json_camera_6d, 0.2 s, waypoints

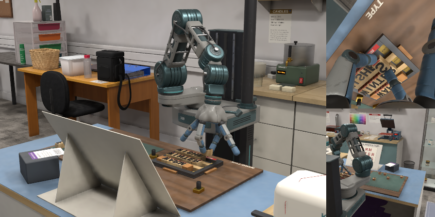R 159 140 1556, -9 99 13, -68 3 -73, 29, tips 0 -23 157, 120 0 142, 0 24 157, -117 0 144. Base. Camera 585, -1 -97 -24
{"arm": {"position": [0.159, 0.140, 1.556], "rotation": [0.725, 0.155, -0.671, -0.683, 0.035, -0.730], "gripper": 0.029, "thumb": [0.000, -0.023, 0.157], "index": [0.120, 0.000, 0.142], "middle": [0.000, 0.024, 0.157], "ring": [-0.117, 0.000, 0.144]}, "base": [0.000, 0.000, 0.000]}

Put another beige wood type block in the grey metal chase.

{"arm": {"position": [0.161, 0.150, 1.558], "rotation": [0.729, 0.155, -0.667, -0.679, 0.038, -0.733], "gripper": 0.015, "thumb": [0.000, -0.021, 0.156], "index": [0.120, 0.000, 0.142], "middle": [0.000, 0.021, 0.156], "ring": [-0.117, 0.000, 0.144]}, "base": [0.000, 0.000, 0.000]}
